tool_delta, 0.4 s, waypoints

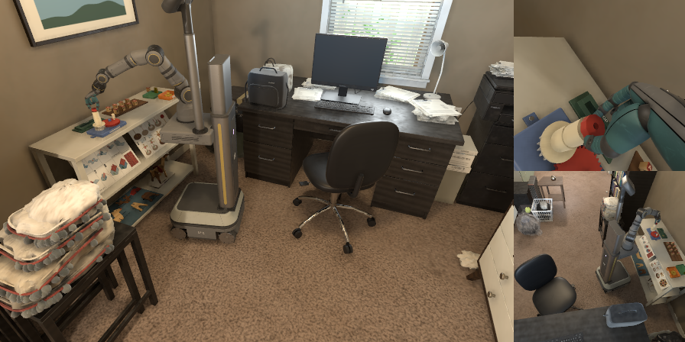R -941 689 1680, 0 100 -1, -99 0 15, 13, tips 9 22 103, 14 59 105, 6 38 53. Base. Camera 1644, 0 56 83, 100 0 0

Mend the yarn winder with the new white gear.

R498499499500499535487t510517495i501480494m500500499 B500500500
